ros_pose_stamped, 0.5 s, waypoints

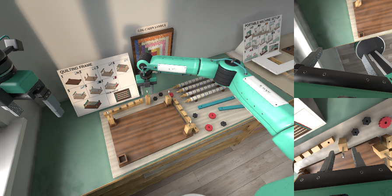R 743 -252 120, 0 0 -100, -57 -82 0, 46. L 664 197 426, 0 0 -100, -71 -71 0, 110. Base. Camera 296 112 709, 52 -42 -75, -67 -74 -5
right_pose: {position: {x: 0.7430, y: -0.2522, z: 0.1205}, orientation: {x: 0.954, y: -0.301, z: 0.000, w: 0.001}}
right_gripper: {position: 0.0460}
left_pose: {position: {x: 0.6640, y: 0.1967, z: 0.4264}, orientation: {x: -0.923, y: 0.384, z: -0.001, w: 0.002}}
left_gripper: {position: 0.1100}
base: {forward: 0.0000, left: 0.0000, turn_left: 0.000}

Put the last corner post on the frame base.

right_pose: {position: {x: 0.7433, y: -0.2526, z: 0.0671}, orientation: {x: 0.954, y: -0.301, z: 0.000, w: 0.001}}
left_pose: {position: {x: 0.6642, y: 0.1967, z: 0.4262}, orientation: {x: -0.923, y: 0.384, z: -0.001, w: 0.002}}
